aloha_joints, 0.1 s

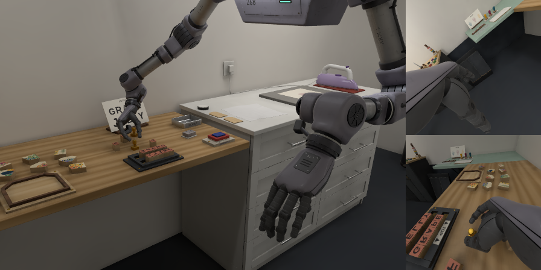R joints -20 52 60 123 -53 -45, 245 -520 52, -8 64 -77, 99 -5 -15, 17, tips 15 24 124, 23 70 125, 5 43 70, -11 40 61, -27 39 55. L joints -26 17 125 9 -61 11, 346 327 166, 0 0 -100, -100 0 0, 96, tips 15 12 123, 26 -105 124, 5 -106 125, -16 -106 122, -40 -102 103. Torso joints 647. Base. Camera 830 673 544, -58 -74 -35, -79 61 1
[-0.447, 0.304, 2.180, 0.158, -1.073, 0.196, 1.00, 0.015, 0.012, 0.123, 0.026, -0.105, 0.124, 0.005, -0.106, 0.125, -0.016, -0.106, 0.122, -0.040, -0.102, 0.103, -0.341, 0.906, 1.051, 2.141, -0.931, -0.790, 0.18, 0.015, 0.024, 0.124, 0.023, 0.070, 0.125, 0.005, 0.043, 0.070, -0.011, 0.040, 0.061, -0.027, 0.039, 0.055, 0.647, 0.000, 0.000, 0.000]

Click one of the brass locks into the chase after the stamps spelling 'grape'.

[-0.447, 0.306, 2.180, 0.158, -1.073, 0.197, 1.00, 0.015, 0.012, 0.123, 0.026, -0.105, 0.124, 0.005, -0.106, 0.125, -0.016, -0.106, 0.122, -0.040, -0.102, 0.103, -0.427, 0.971, 1.156, 2.213, -0.875, -0.758, 0.18, 0.015, 0.024, 0.124, 0.022, 0.069, 0.125, 0.005, 0.044, 0.073, -0.012, 0.040, 0.065, -0.027, 0.038, 0.058, 0.647, 0.000, 0.000, 0.000]
